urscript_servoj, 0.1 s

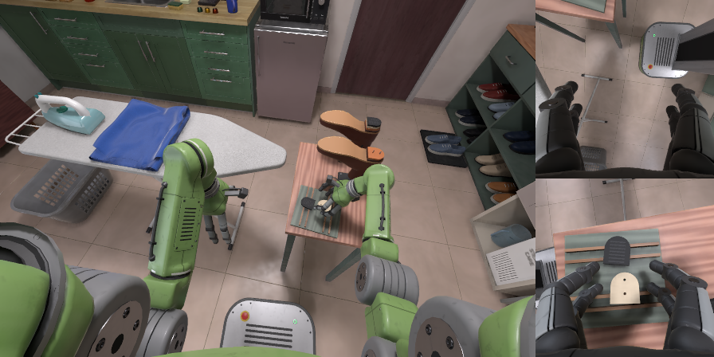R joints 12 -11 61 38 63 -104 34, 533 -166 51, 14 48 -87, 96 -26 1, 69, tips 18 -42 147, 18 43 147, -18 41 146, -18 -42 147. L joints -3 -59 96 81 120 158 119, 361 151 226, 3 -13 -99, -100 -2 -3, 126, tips 18 74 147, 18 -74 147, -18 -74 147, -18 74 147. Torso joints 733. Base. Camera 103 6 808, 56 5 -83, 9 -100 0
servoj([0.2107, -0.1847, 1.0672, 0.6589, 1.0952, -1.8223, 0.6019]) # right
rq_move(115) # right
set_thumb([0.018, -0.042, 0.147]) # right
set_index([0.018, 0.043, 0.147]) # right
set_middle([-0.018, 0.041, 0.146]) # right
set_ring([-0.018, -0.042, 0.147]) # right
servoj([-0.0504, -1.0211, 1.6796, 1.4144, 2.0863, 2.7569, 2.0795]) # left
rq_move(0) # left
set_thumb([0.018, 0.074, 0.147]) # left
set_index([0.018, -0.074, 0.147]) # left
set_middle([-0.018, -0.074, 0.147]) # left
set_ring([-0.018, 0.074, 0.147]) # left
set_torso([0.733])
set_base([0.000, 0.000, 0.0000])

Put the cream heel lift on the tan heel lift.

servoj([0.2105, -0.1733, 1.0343, 0.6537, 1.0807, -1.7887, 0.5731]) # right
rq_move(142) # right
set_thumb([0.018, -0.038, 0.146]) # right
set_index([0.018, 0.036, 0.146]) # right
set_middle([-0.018, 0.035, 0.146]) # right
set_ring([-0.018, -0.036, 0.146]) # right
